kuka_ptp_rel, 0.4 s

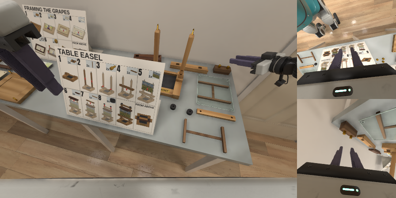R joints 65 64 -79 61 -30 28 -81, 687 -461 122, 82 36 -44, -45 88 -12, 32. L joints 124 58 -94 120 -61 103 -133, 339 239 298, 0 0 -100, 30 95 0, 34. Torso joints 336. Base. Head 0 54. Camera 143 0 515, 59 0 -81, 0 -100 0

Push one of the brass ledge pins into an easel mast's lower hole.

R: PTP_REL {A1 1.00, A2 -4.92, A3 -1.95, A4 -5.57, A5 1.13, A6 -6.17, A7 8.57}
